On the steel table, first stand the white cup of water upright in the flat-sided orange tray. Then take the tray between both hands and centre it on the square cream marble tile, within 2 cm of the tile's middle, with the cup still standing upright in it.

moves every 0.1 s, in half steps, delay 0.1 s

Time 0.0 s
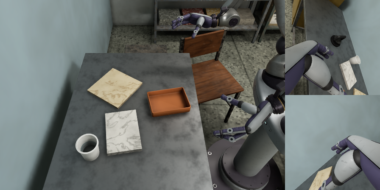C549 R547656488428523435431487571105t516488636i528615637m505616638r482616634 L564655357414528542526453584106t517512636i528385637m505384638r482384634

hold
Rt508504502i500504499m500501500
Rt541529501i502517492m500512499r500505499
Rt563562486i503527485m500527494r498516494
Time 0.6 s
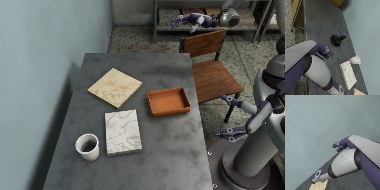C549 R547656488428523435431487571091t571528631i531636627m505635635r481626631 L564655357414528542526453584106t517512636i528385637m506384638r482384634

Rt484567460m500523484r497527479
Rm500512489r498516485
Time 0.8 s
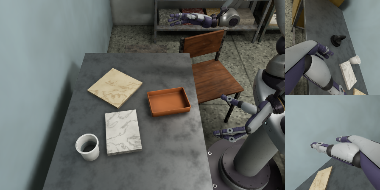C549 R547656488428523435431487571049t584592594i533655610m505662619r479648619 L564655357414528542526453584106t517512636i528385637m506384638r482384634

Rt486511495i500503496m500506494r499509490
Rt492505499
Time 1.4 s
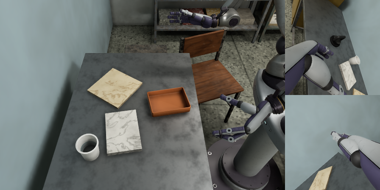C549 R547656488428523434431488571034t561613583i533659605m506670611r478660606 L562654357414527542527453584106t517512636i528385637m505384638r482384634

R503500475486488496500t500501499 L432462479499500511500
R504500473485486493500t500500499 L421456476499500513500
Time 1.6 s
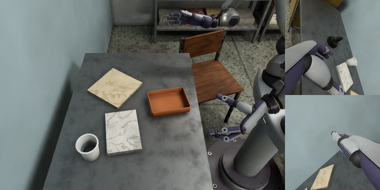C549 R548656485431520430428491568034t562614583i533659605m506670611r478660606 L556651355412524542528454584106t517512636i528385637m506384638r482384634

R503500470484486492500t501500499 L413450473496500514500
R501500470484486492500t499501500 L412450472495500515500
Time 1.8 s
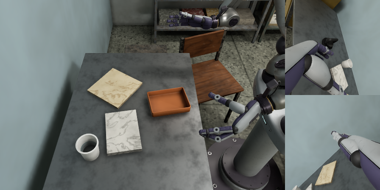C549 R548656483435519427425496566034t562614582i533659605m505670611r478660606 L549647353412521542530456585106t517512636i528385637m505384638r482384634

R501502470486484491500t500501500 L411452474493502515500
R500502471486484491500 L413454475491502514500
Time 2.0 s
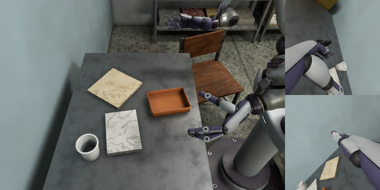C549 R548656478440515421421503561034t562614582i533659605m506670611r478660606 L537640350411516542533460585106t517512636i528385637m506384638r482384634

R499502469487484490500t499500500 L407460472491502514500
R497502468487484490500 L405472471490502511500
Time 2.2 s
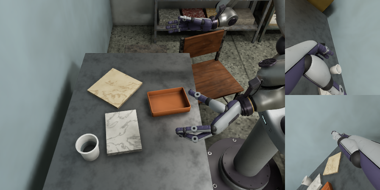C549 R549656476445513418418508557034t562614582i533659605m505670611r478660606 L529636348411514543535463586106t517512636i528385637m505384638r482384634

R495504469489484490500 L405490471488502507500
R493504468490484489500 L401504471487504505500
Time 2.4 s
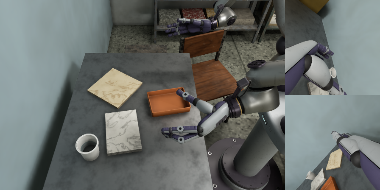C549 R549656471452511413414515550034t561614582i533659605m506670611r478660606 L516632344411512543538469587106t517512636i528385637m506384638r482384634

R494504466491486487500 L401520471488504503500
R495504464491486487500 L404532473487504500500
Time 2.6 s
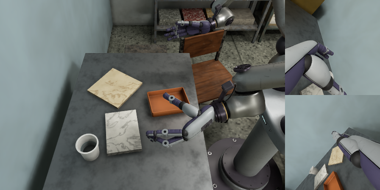C549 R548656468456510411413519545034t561614582i533659605m506670611r478660606 L508633341411512544540473588106t517512636i528385637m506384638r482384634

R491506463492484485500 L406542474485504500500
R489504462492484485500 L409544473485504500500
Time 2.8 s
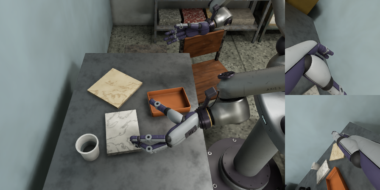C549 R548657464461508408412525540034t561614582i533659605m506670611r478660606 L498636339412514545541477588106t517512636i528385637m506384638r482384634

R487504461493486486500 L412548476485504500500
R485506457496486485500 L413552479485506500500
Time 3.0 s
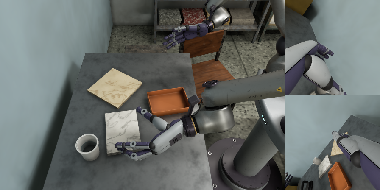C549 R547657458469507405411533531034t561614582i533659605m505670611r478660606 L485642335413518546544484589106t517512636i528385637m505384638r482384634

R484508455497486483500 L417560488485506500500
R483510450497486483500 L421570494484508497500
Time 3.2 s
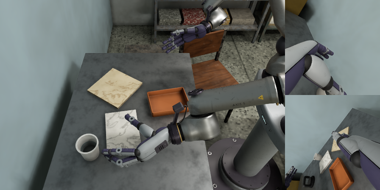C549 R546658455473507404411537527034t561614582i533659605m506670611r478660606 L478646333414520547545487588106t517512636i528385637m505384638r482384634

R482512448500486482500 L431578505485510495500
R481514447500488482500 L441584512485512495500
